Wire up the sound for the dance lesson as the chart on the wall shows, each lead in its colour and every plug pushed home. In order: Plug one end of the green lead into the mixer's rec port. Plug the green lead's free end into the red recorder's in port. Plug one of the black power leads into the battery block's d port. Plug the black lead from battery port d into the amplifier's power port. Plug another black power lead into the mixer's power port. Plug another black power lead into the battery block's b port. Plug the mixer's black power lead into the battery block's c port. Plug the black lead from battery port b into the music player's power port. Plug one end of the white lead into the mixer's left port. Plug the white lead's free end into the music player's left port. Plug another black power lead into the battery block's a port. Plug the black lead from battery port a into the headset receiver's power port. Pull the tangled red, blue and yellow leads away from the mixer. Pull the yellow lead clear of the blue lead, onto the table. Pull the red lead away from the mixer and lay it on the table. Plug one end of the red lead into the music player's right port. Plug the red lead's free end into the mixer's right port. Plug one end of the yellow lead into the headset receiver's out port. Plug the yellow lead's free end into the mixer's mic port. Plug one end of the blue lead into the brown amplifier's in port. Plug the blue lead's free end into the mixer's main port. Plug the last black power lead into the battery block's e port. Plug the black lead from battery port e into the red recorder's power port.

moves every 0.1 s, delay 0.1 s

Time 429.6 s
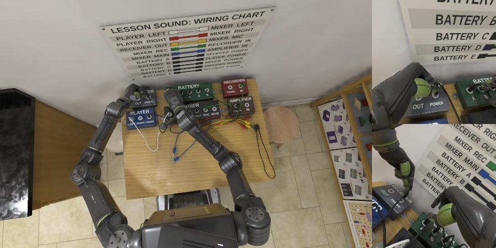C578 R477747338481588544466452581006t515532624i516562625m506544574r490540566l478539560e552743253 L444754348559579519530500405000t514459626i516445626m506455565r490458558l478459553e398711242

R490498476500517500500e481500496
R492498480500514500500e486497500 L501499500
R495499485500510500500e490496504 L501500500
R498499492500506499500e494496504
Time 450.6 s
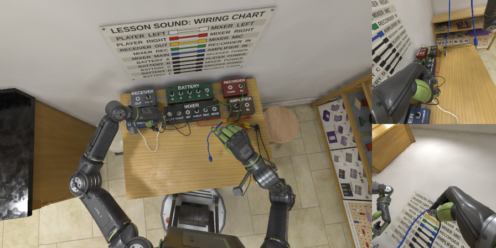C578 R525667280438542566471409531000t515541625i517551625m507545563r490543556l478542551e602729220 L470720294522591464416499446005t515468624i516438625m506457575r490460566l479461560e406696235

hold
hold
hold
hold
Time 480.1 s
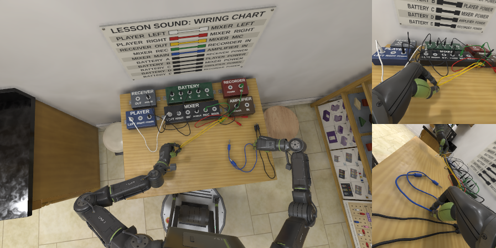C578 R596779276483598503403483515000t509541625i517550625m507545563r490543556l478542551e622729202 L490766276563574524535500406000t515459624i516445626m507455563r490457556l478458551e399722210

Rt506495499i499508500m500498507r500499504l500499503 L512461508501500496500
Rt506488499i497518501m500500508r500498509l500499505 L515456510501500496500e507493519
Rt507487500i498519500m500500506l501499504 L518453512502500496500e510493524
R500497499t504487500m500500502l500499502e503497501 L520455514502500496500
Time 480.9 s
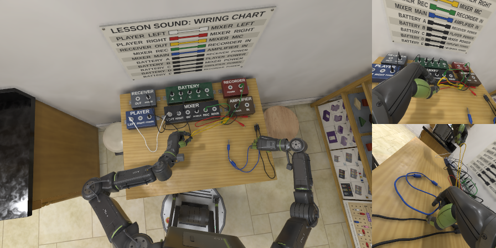C578 R596776276483599502403483515017t517524624i515567626m507544573r490541566l478540557e624728201 L505732287571565526535500406000t515459624i516445626m507455563r490457556l478458551e408719227

R499467499500501500500t500513498i501492498m500500498r500500498l501500500 L528464520502500496500
R498468499500504499500t501516496i502487496m500500497r500500497l501500497 L530466522502500496500e534492529
R497465499500509498500m500500497r500500497l501500497 L533470523502500496500e536491527
R497468500500510498500t499494502i499506502m499500502r500500502l500500502 L528478519501500497500e531494520
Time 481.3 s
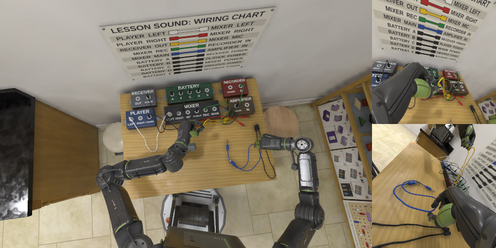C578 R596763276484599503403484517001t516535622i517559623m507544572r490541564l479539557e627724200 L518716296574561528535500406000t515459624i516445626m507455563r490457556l478458551e422717240

R498483499t499495502i499505502m500500502r500500502l500500502 L514490508e516498509
Rt500502500i500497500m500500499r500500498l500501500 Le504500502
Rt500510497i501489497m500500497r500500497l501500497
Rt500510497m500500497r500500497l501500498 L498499499
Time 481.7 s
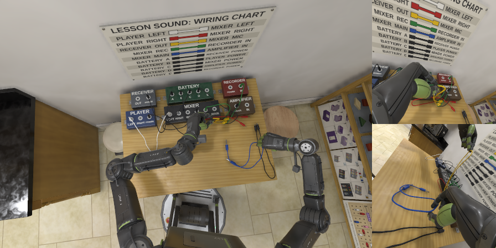C578 R596755276486599504404485526002t516534623i516559624m506544572r490541564l479540558e630722198 L526711301576559528535500406000t515459624i516445626m507455563r490457556l478458551e430715245

Rt500507498i501494498m500500497r500500497l500500498
Rt500503500i500497500m500500497l500500498
Ri500498500m500500497r500500497l500500498
Rt500500501i500499500m500500497r500501497l500501498
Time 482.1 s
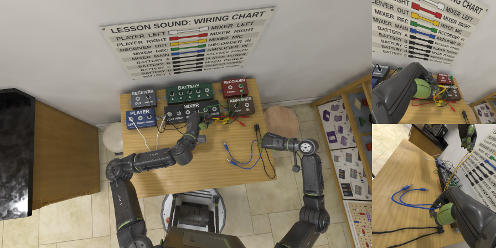C578 R595755276486599504404485526000t516541621i517552622m506544568r490540560l479540555e630722198 L525711301576559528535500406000t515459624i516445626m507455563r490457556l478458551e430715245

Rt500499501i500501501m500500497l500501498
Rm500501498
Rt500499501i499502501m500501500r499501500
Rm500500502r500501501l500500501
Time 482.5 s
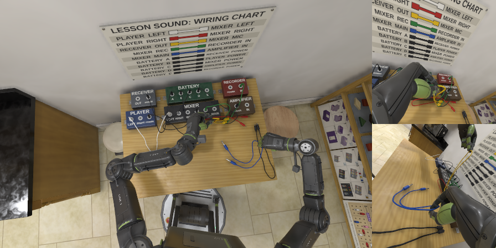C578 R595755276486599504404485526000t515540623i517553624m507544565r490541558l479541552e630722198 L525711301576559528535500406000t515459624i516445626m507455563r490457556l478458551e430715245

Rm500499503r500500502l500500502
Rm500499503r500499503l501499503
Rt500499500m500500503
Ri500501500r500500502l500499502
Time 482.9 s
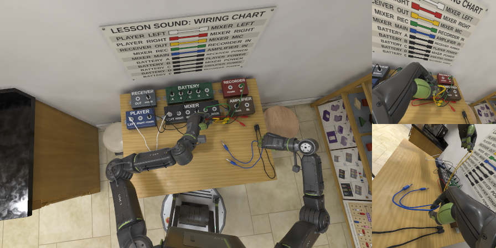C578 R595755276486599504404485526000t515539624i516555624m507543567r490541560l479540554e630722198 L525711301576559528535500406000t515459624i516445626m507455563r490457556l478458551e430715245

Ri500501501m500500502r500500502l500500502
Ri500501501m500500502r500500502
hold
Rm500500502r500500501l500500501
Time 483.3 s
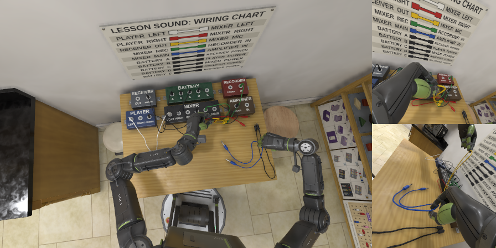C578 R595755276486599504404485526000t515538623i516556625m507544571r490541563l479540557e630722198 L525711301576559528535500406000t515459624i516445626m507455563r490457556l478458551e430715245

hold
R498504499t500495501i499504500r500500501 L503496501
R497511499t500486502i499514501m500500502r500500502l500500501 L507492504500500499500
R496517499t500479501i499521500l500500502 L511489507501500498500
R495521498t500482500i499519500 L513487509
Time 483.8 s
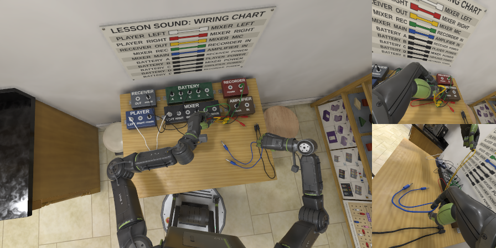C578 R595757276486599504404485526005t515533624i516561626m507544573r490541564l478540558e629723198 L527709302576558528535500406000t515459624i516445626m507455563r490457556l478458551e432715247

R495522498r500499501 L514486509501500499500
R495523499 L514486509501500498500
R495523499 L513485508
R495522498 L512483508500500498500
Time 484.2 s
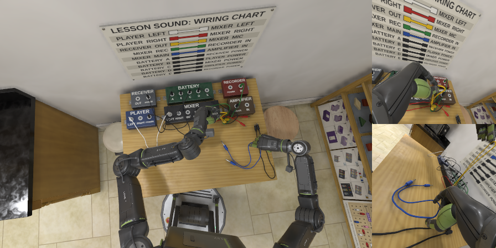C578 R593767276486599504404485526031t515515625i515579626m507544574r490540566l478540559e627727197 L534704307577556529535500406000t515459624i516445626m507455563r490457556l478458551e439713250

R495517498 L510481507501500498500
R497512499 L508479505
R496506500 L505478503501499498500e510485507
R493500500 L504477502
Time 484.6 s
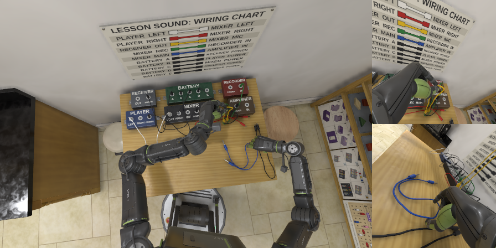C578 R592776276486599504404485526032t515515624i515579626m507544574r490540566l478540559e625730197 L539696310579555529535500406000t515459624i516445626m507455563r490457556l478458551e445709253

R491496501 L502477502501500498500
R491494501 L502477501
R492488501 L502477501
R493482501 L502477501501500498500
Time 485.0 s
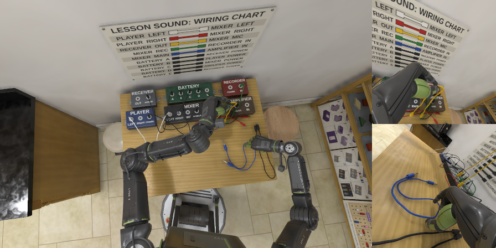C578 R589776277486599504404485525032t515515624i515579626m507544574r490540566l478540559e624730198 L541687311580552530535500406000t515459624i516445626m507455563r490457556l478458551e448703255

R497473500 L501481501
R499465500t500505500i500496500 L501487500501500498500
R499465500500501500500t500507500i500495500 L500492499
R499471499500503499500i500494500
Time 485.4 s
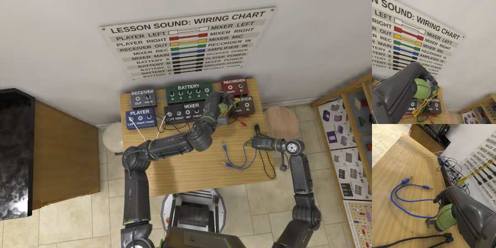C578 R588765277486599504404485526031t515516624i515579626m507544574r490540566l478540559e626727199 L542679312581550530535500406000t515459624i516445626m507455563r490457556l478458551e451700257

R500471499499506498500t500505500i500494500
R500466499499509498500t501500500i500498500
R501459499499513497500t501506499i501493499r500500499l501500499e512483499
R501454499498517496500t500501500i500497500r500501500l501499500
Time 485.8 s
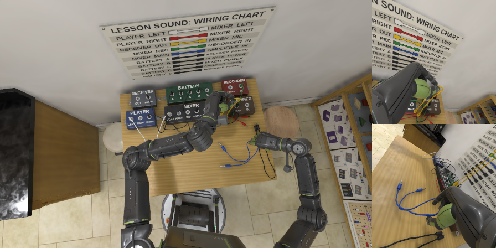C578 R588752277489599504407488534021t515522625i515572626m507544574r490540566l478540559e629723198 L542678312581550530535500406000t515459624i516445626m507455563r490457556l478458551e451699257

R501453499497519496500t500506499i501492499m500500499r500500499l501500499
R501454499497519496500t499500500i500501500m500500501r500500501l500500501
R501459499497517497500
R501465499498516497500
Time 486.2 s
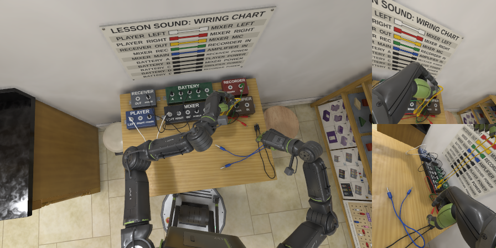C578 R589732277496600503419495558014t515526624i516566625m507543573r490540565l479539559e634714199 L542678312581550530535500406000t515459624i516445626m507455563r490457556l478458551e451700257

R501472499498513498500t500499500
R500479499498510498500
R499487499
R499495499500502500500
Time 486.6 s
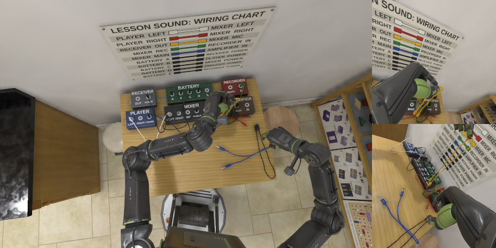C578 R590720277500600500432500574017t515525624i515569625m507544575r490540566l479539560e635709201 L542679312581550530535500406000t515459624i516445626m507455563r490457556l478458551e451700257

hold
hold
hold
hold
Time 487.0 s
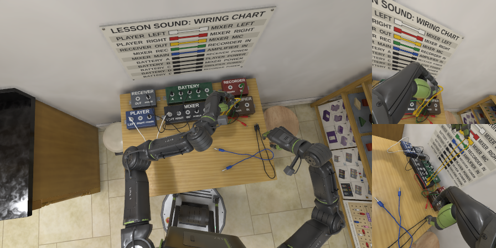C578 R590719277500600500434500575017t515524624i515569625m507544575r490540566l479539560e635708201 L542679312581550530535500406000t515459624i516445626m507455563r490457556l478458551e451700257

R498499499 L498498499
R497498499 L497498499
R497498499
hold
hold
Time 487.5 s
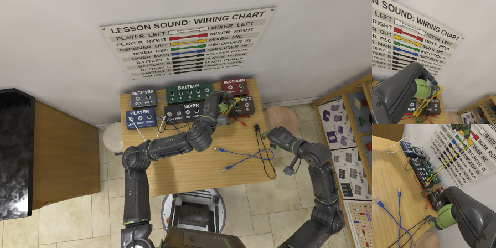C578 R590719277500600500434500575017t515524624i515569625m507544575r490540566l479539560e635708202 L542678312581550530535500406000t515459624i516445626m507455563r490457556l478458551e451699257

hold
B497497507
B490491521
B482484538
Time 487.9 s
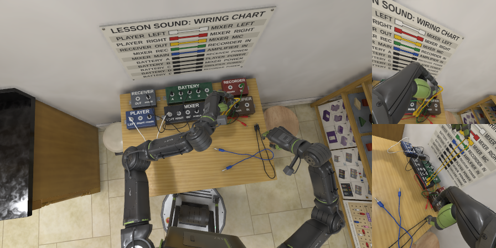C578 R589719277500600500433500574017t515524624i515569625m507544575r490540566l479539560e635708202 L541679312581550531536500407000t515459624i516445626m507455563r490457556l478458551e451699256

B475478552
R501498495500500500500 B471473561
B469471565
B470471565
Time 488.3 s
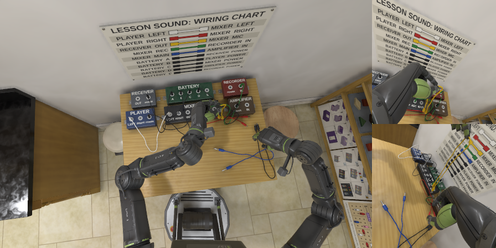C578 R579719275500600500423500564017t515524624i515569625m507544575r490540566l479539560e636708208 L526678303576550543549500413000t515459624i516445626m507455563r490457556l478458551e445699235

B473474559
B478479548
B485486534
B492493517
